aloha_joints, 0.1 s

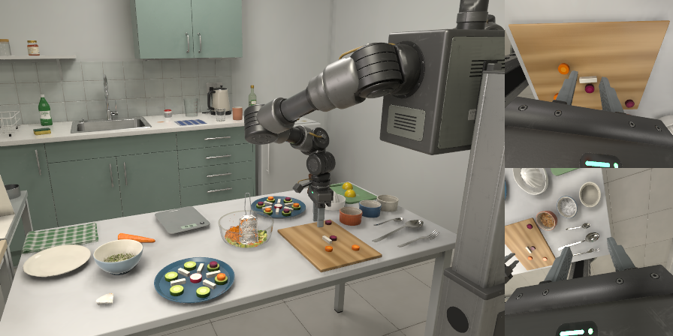R joints 111 35 -117 110 -71 11 -14, 500 -259 372, 0 0 -100, -3 -100 0, 60. L joints 63 27 -103 104 -71 -29 60, 394 182 99, 0 0 -100, 97 -25 0, 38. Torso joints 895. Base. Camera -655 866 665, 88 -37 -29, -39 -92 -1
[1.105, 0.471, -1.791, 1.811, -1.238, -0.504, 1.048, 0.34, 1.941, 0.603, -2.040, 1.929, -1.232, 0.197, -0.253, 0.55, 0.895, 0.000, 0.000, 0.000]

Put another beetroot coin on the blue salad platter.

[1.059, 0.354, -1.771, 1.706, -1.250, -0.525, 1.211, 0.34, 1.942, 0.602, -2.039, 1.930, -1.232, 0.197, -0.251, 0.55, 0.895, 0.000, 0.000, 0.000]
